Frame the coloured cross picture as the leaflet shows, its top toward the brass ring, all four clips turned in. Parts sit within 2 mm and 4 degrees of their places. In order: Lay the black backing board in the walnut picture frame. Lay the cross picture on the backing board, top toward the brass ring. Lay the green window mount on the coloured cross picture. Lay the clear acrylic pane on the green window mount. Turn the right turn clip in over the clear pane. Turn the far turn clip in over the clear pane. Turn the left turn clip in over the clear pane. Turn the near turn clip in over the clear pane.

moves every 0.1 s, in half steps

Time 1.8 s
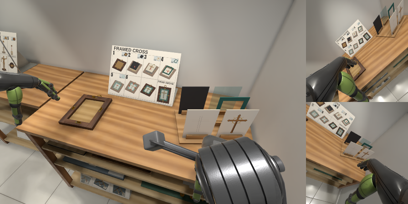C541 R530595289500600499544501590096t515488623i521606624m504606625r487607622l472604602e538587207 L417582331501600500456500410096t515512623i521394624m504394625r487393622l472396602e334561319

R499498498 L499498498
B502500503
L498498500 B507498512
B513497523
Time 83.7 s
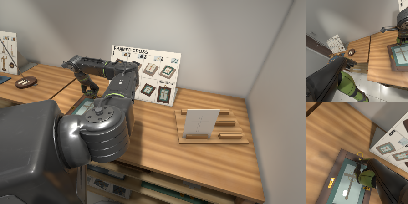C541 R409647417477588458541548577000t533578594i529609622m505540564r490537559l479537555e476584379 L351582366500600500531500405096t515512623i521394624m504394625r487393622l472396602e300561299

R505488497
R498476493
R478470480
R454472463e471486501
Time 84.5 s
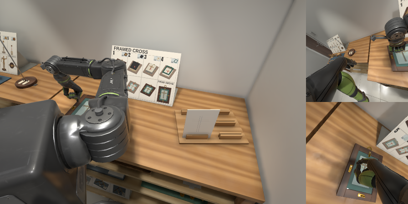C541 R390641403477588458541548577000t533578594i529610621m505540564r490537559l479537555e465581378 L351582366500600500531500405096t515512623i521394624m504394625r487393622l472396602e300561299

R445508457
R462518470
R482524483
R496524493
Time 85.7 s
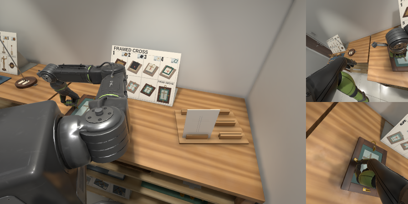C541 R390647397477588458541548577000t533578594i529609622m505540564r490537559l479537555e464585378 L351582366501600500531500405096t515512623i521394624m504394625r487393622l472396602e300561299

R515498508i499502499
R507496504i499502499
R504486501
R506474493i500504498
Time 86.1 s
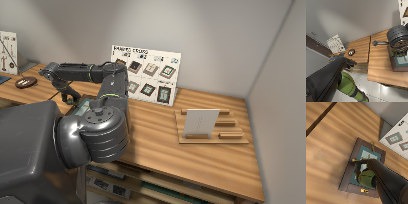C541 R391646398477588458541548577000t533578594i528608622m505540564r490537559l479537555e466585378 L351582366501600500531500405096t515512623i521394624m504394625r487393622l472396602e300561299

R514470470
R523476444i501500500e532486504
R530486425
R534494416
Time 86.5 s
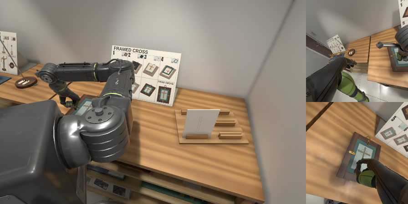C541 R396641385477588458542548578000t533578594i529610621m505540564r490537559l479537555e472582379 L351582366501600500531500405096t515512623i521394624m504394625r487393622l472396602e300561299

R535500412
R534500416
R528510431
R519520449e511508499
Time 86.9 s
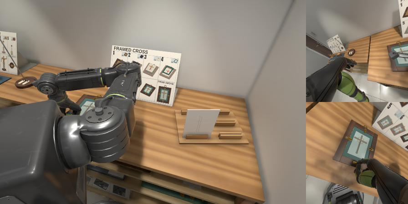C541 R402643369477588458542548577000t533578594i529610621m505540564r490537559l479537555e478585379 L351582366501600500531500405096t515512623i521394624m504394625r487393622l472396602e300561299

R511526472e502508499
R504522491e502510499
R505514503e502508499
R507504512e504502499
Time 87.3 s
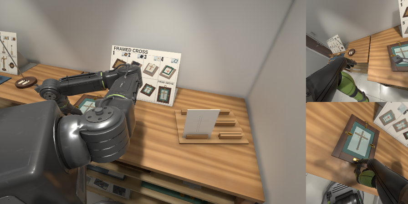C541 R403647367477588458542548577000t533578594i529610621m505540564r490537559l479537555e479586378 L351582366501600500531500405096t515512623i521394624m504394625r487393622l472396602e300561299

R508498517
R508498518
R505498520
R501498521
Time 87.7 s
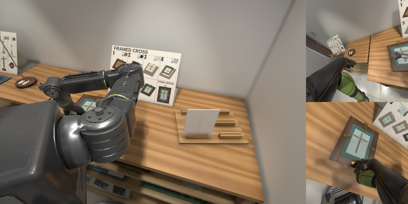C541 R404647371477588458542548577000t533578594i528609622m505540564r490537559l479537555e481586378 L351582366500600500531500405096t515512623i521394624m504394625r487393622l472396602e300561299

R495498519i501502499
R490498516
R489496510
R493496504
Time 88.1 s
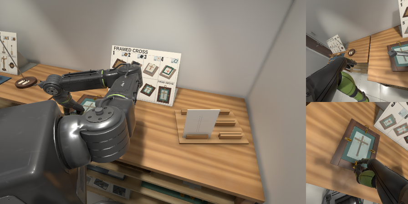C541 R403647375478588457542548577000t533578594i528610621m505540564r490537559l479537555e479586378 L351582366500600500531500405096t515512623i521394624m504394625r487393622l472396602e300561299

hold
hold
hold
R500484500i503500500
R502468500
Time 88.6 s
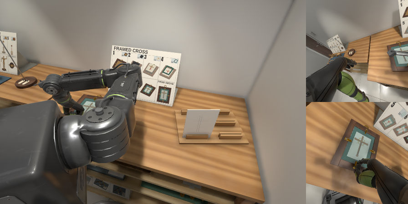C541 R402646375477588458542548577000t533578594i528611621m505540564r490537559l479537555e479586378 L351582366500600500531500405096t515512623i521394624m504394625r487393622l472396602e300561299

R510446511504496501500
R522434526507492498500
R538440551512488495500i499499500
R554458570514484493500
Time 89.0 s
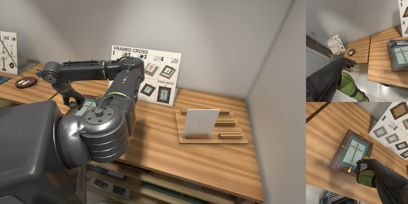C541 R407634382481590461538543582000t533578594i530610621m505540564r490537559l479537555e483579379 L351582366501600500531500405096t515512623i521394624m504394625r487393622l472396602e300561299

R562466582516480494500e551468494
R561470584518480494500e551468493
R558472579516482494500
R551474569514484493500
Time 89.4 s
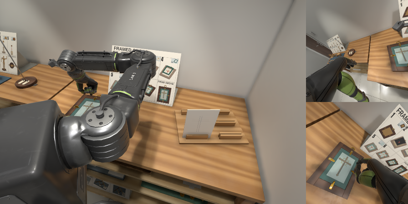C541 R418628398489594469529533590000t533578594i529609621m505540564r490537559l479537555e493572377 L351582366500600500531500405096t515512623i521394624m504394625r487393622l472396602e300561299

R537480549512488495500
R524488529509492498500
R511494513
R503496503
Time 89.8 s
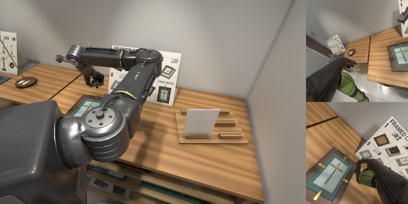C541 R426625408494597475522526594000t533578594i529609621m505540564r490537559l479537555e498571376 L351582366500600500531500405096t515512623i521394624m504394625r487393622l472396602e300561299

hold
hold
Rt500500501
Rt499493508i498500501m500499504
Rt497472524i496499502m500500523r500496511l500498504
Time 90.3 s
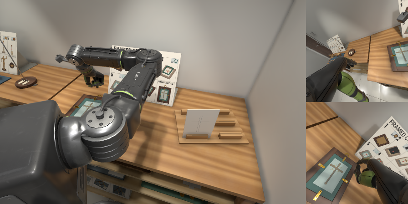C541 R426625408494597475522525594000t533574599i528610621m505539567r490537560l479537555e498571376 L351582366500600500531500405096t515512623i521394624m504394625r487393622l472396602e300561299

Rt490436531i494497503m499526552r499507542l501498527
Rt487426520i494496502m499559553r496540561l497521550
Rt486441505m499557533r499566546l491558544
Rt491468496m500535508l492566518
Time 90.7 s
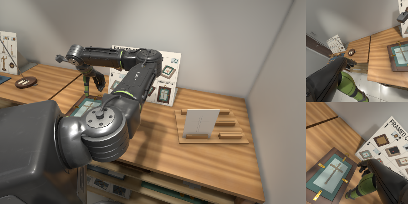C541 R426625408494597475522526594089t518496625i521606624m504594626r488585624l473575610e498571376 L351582366500600500531500405096t515512623i521394624m504394625r487393622l472396602e300561299

Rt495486497m500517500l498539498
Rr500514498l501514495
Rl501507496
hold
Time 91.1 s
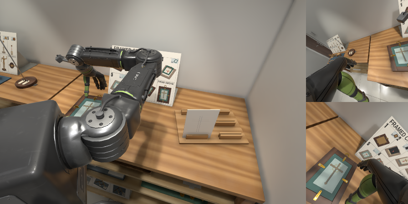C541 R426625408494597475522526594096t515488623i521606624m504606625r488606622l472601604e498571376 L351582366500600500531500405096t515512623i521394624m504394625r487393622l472396602e300561299

Rm500501500
hold
hold
hold
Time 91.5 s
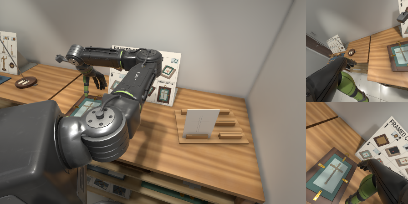C541 R426625408494597475522526594096t515488623i521606624m504606626r488606622l472603603e498571376 L351582366500600500531500405096t515512623i521394624m504394625r487393622l472396602e300561299

hold
hold
hold
hold
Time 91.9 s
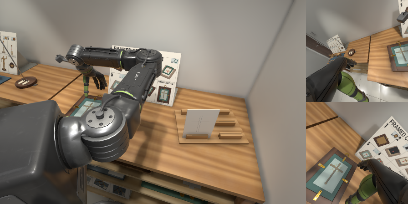C541 R426625408494597475522526594096t515488623i521606624m504606626r488606622l472603603e498571376 L351582366500600500531500405096t515512623i521394624m504394625r487393622l472396602e300561299

done
